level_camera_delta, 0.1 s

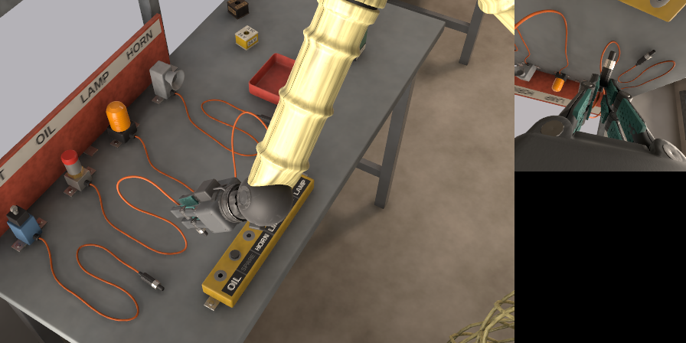R -161 951 642, -62 69 37, -50 1 -86, 15. Camera 1953, -3 79 61, 100 4 0

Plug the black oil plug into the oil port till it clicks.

R516498474509501515485
